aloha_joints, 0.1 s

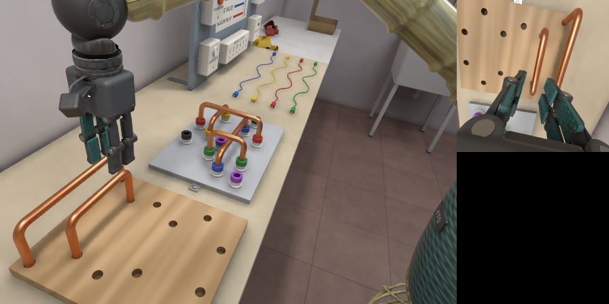R joints 121 2 65 80 125 75 -22, 742 209 156, 0 -1 -100, 100 -3 0, 34. Torso joints 563. Camera 415 516 479, 29 -76 -58, -89 -43 12
[2.104, 0.037, 1.132, 1.400, 2.188, 1.317, -0.385, 0.30, 0.563]

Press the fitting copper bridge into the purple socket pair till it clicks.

[2.079, -0.002, 1.148, 1.355, 2.169, 1.322, -0.460, 0.30, 0.563]
